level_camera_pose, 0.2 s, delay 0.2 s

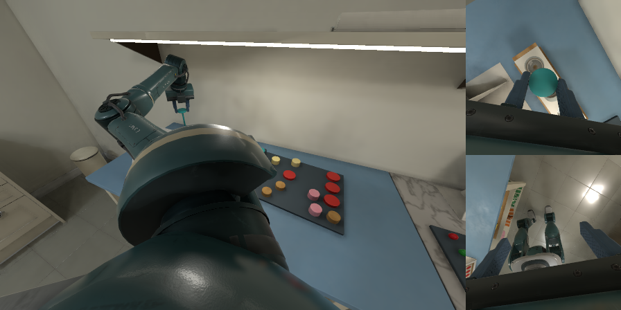R 321 168 -137, 0 100 0, 25 0 -97, 110. L -241 289 708, -18 92 36, 92 3 38, 42. Base. Head 75 39. Camera 571, 0 62 78, 100 0 0
R580542216500600500525500403110 L440572427482592536592503538042 B500500500 E500500

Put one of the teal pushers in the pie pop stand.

L434573427480591535590504543035 E499500
